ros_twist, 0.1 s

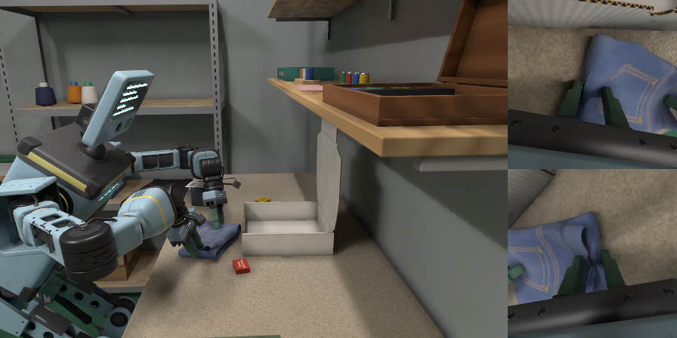R 487 -136 24, 33 25 -91, -27 -90 -34, 29. L 541 45 23, 14 -37 -92, -28 -90 32, 32. Base. Camera 650 -1147 561, 1 96 -27, 100 -2 -1

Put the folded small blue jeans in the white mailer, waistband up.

right_twist: {linear: {x: 0.005, y: 0.010, z: 0.005}, angular: {x: 0.15, y: -0.03, z: 0.00}}
right_gripper: {position: 0.021}
left_twist: {linear: {x: -0.010, y: -0.016, z: 0.003}, angular: {x: -0.22, y: 0.12, z: 0.04}}
left_gripper: {position: 0.022}
cmd_vel: {linear: {x: 0.000, y: 0.000}, angular: {z: 0.00}}
